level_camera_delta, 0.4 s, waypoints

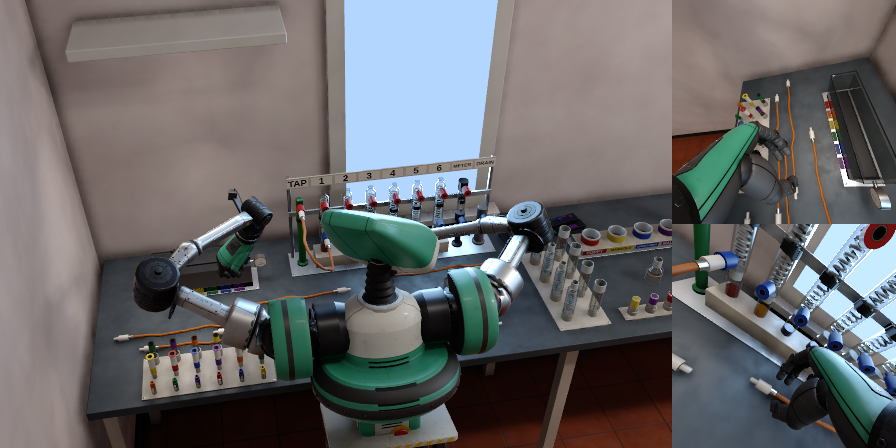R 137 1478 1665, -8 100 -2, -18 1 98, 30, tips 15 24 124, 24 69 125, 6 69 125, -10 40 66, -22 39 60. L -283 1315 1498, 12 91 39, 82 -31 48, 29, tips 15 -25 124, 24 -69 125, 6 -69 125, -10 -40 66, -21 -40 59. Base. Camera 1520, -1 62 79, 100 2 0

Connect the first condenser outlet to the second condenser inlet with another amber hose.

R485523500500500500501t500500500i500500500m500501500r500500500l500500500 L500500500500500500501t500500500i500500500m500500500r500500500l500500500 B500500500
